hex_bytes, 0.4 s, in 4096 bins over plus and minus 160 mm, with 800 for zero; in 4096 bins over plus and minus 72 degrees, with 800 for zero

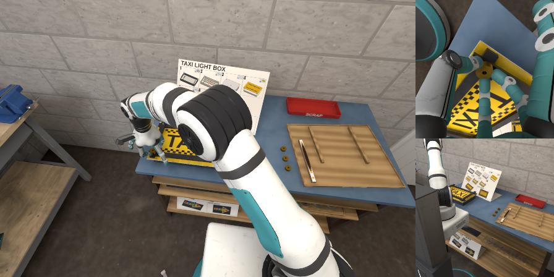R -230 708 470, 1 100 0, 45 0 90, 20, tips 0 -18 146, 90 -29 145, 10 15 146, -11 15 146, -89 -29 145. Base. Head 8 53. Camera 796, 0 80 60, 100 0 0

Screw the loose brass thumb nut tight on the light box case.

80380480E7FB7FECEAF73800800800800800800800800800800800800800800800800800800800800
